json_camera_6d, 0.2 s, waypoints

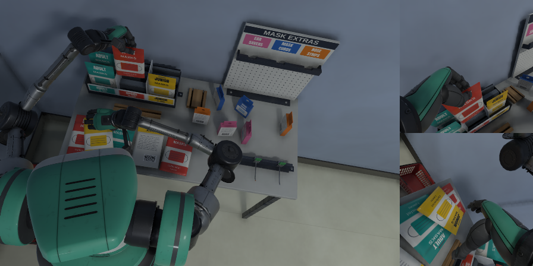R -348 -32 1204, -13 -2 99, -99 3 -13, 96, tips 15 -18 120, 21 111 121, 5 111 122, -13 113 118, -28 109 99. L -237 -290 1116, 31 35 88, -27 92 -27, 0, tips 16 -41 123, 20 -54 125, 4 -51 125, -12 -48 121, -27 -50 109. Base. Camera 2043, 13 -40 -91
{"right": {"position": [-0.348, -0.032, 1.204], "rotation": [0.025, 0.999, 0.026, -0.991, 0.029, -0.134], "gripper": 0.096, "thumb": [0.015, -0.018, 0.120], "index": [0.021, 0.111, 0.121], "middle": [0.005, 0.111, 0.122], "ring": [-0.013, 0.113, 0.118], "little": [-0.028, 0.109, 0.099]}, "left": {"position": [-0.237, -0.290, 1.116], "rotation": [0.910, 0.157, -0.385, -0.273, 0.923, -0.270], "gripper": 0.000, "thumb": [0.016, -0.041, 0.123], "index": [0.020, -0.054, 0.125], "middle": [0.004, -0.051, 0.125], "ring": [-0.012, -0.048, 0.121], "little": [-0.027, -0.050, 0.109]}, "base": [0.000, 0.000, 0.000]}

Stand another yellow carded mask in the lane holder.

{"right": {"position": [-0.366, -0.020, 1.211], "rotation": [0.063, 0.988, -0.140, -0.988, 0.042, -0.152], "gripper": 0.096, "thumb": [0.015, -0.018, 0.120], "index": [0.021, 0.112, 0.121], "middle": [0.005, 0.112, 0.122], "ring": [-0.013, 0.113, 0.118], "little": [-0.028, 0.109, 0.099]}, "left": {"position": [-0.237, -0.290, 1.115], "rotation": [0.910, 0.154, -0.384, -0.270, 0.924, -0.269], "gripper": 0.000, "thumb": [0.017, -0.059, 0.115], "index": [0.020, -0.044, 0.121], "middle": [0.004, -0.046, 0.122], "ring": [-0.012, -0.047, 0.120], "little": [-0.027, -0.051, 0.109]}, "base": [0.000, 0.000, 0.000]}
